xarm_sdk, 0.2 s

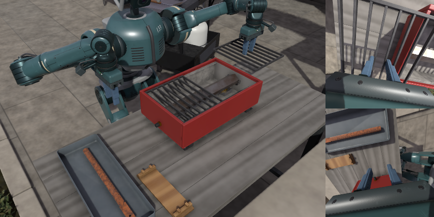R 343 -314 223, 1 0 -100, -100 1 -1, 42. L 384 371 195, -2 0 -100, 0 -100 0, 33. Base. Camera 1074 -653 799, -62 47 -62, 62 79 -2
right.set_servo_cartesian([342.7, -314.1, 223.5, -179.7, 0.3, -90.3])
right.set_gripper_position(324)
left.set_servo_cartesian([384.5, 371.1, 194.8, -180.0, 1.3, 0.2])
left.set_gripper_position(258)
base.move(0.0, 0.0, 0.0)

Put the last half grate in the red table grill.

right.set_servo_cartesian([342.8, -314.3, 223.5, -179.7, 0.3, -90.3])
left.set_servo_cartesian([390.5, 316.7, 198.9, -180.2, 1.6, -0.2])
left.set_gripper_position(0)
